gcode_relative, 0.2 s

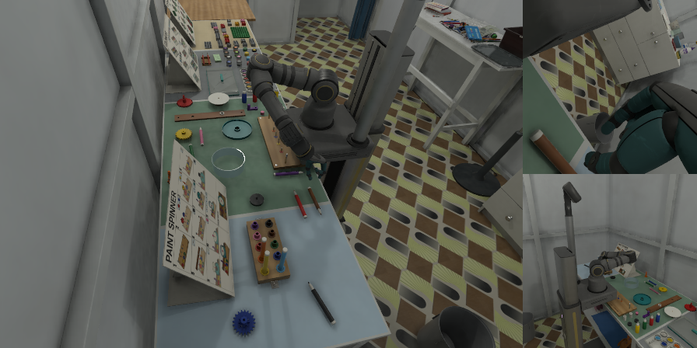R 156 286 98, -1 28 -96, -100 -4 0, 13, tips 13 21 104, 13 57 105, 6 36 62. Base. Camera 524 905 858, -17 -65 -74, -98 20 5

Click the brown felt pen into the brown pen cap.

G91 G1 X0.7 Y-1.7 Z-26.9 A0.0 B0.0 C0.0 S8.4
M100 (thumb) 0.6 3.1 -0.8
M100 (index) 0.9 -3.5 -1.3
M100 (base) 0.0 0.3 0.0
